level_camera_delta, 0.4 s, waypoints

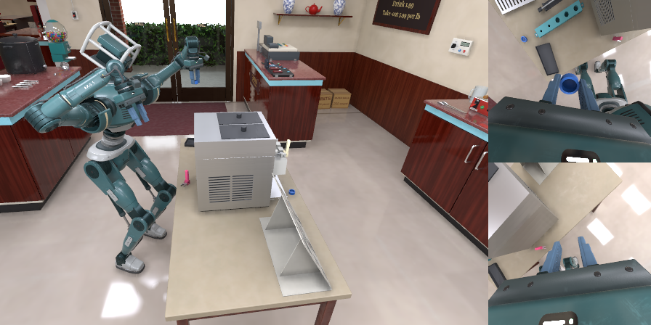R -387 447 1032, 39 91 -16, -38 0 -93, 33. L -267 448 1631, 4 100 -4, -53 -1 -85, 34. Base. Camera 944, 2 52 86, 100 -3 0

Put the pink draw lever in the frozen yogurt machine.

R500501499499500500500 L500500500500500500467 B497530462
